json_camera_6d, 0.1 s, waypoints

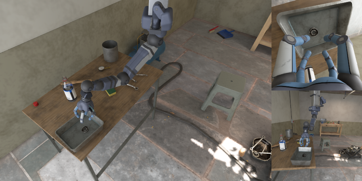R -337 174 1161, -23 79 56, -97 -23 -8, 57, tips 0 -37 147, 37 0 147, 0 36 146, -37 0 146. Base. Camera 1892, 0 -68 -73
{"arm": {"position": [-0.337, 0.174, 1.161], "rotation": [-0.062, 0.564, -0.823, -0.970, -0.227, -0.083], "gripper": 0.057, "thumb": [0.000, -0.037, 0.147], "index": [0.037, 0.000, 0.147], "middle": [0.000, 0.036, 0.146], "ring": [-0.037, 0.000, 0.146]}, "base": [0.000, 0.000, 0.000]}

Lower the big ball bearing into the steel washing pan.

{"arm": {"position": [-0.335, 0.168, 1.156], "rotation": [-0.063, 0.567, -0.821, -0.971, -0.225, -0.081], "gripper": 0.058, "thumb": [0.000, -0.037, 0.146], "index": [0.037, 0.000, 0.146], "middle": [0.000, 0.037, 0.146], "ring": [-0.038, 0.000, 0.146]}, "base": [0.000, 0.000, 0.000]}
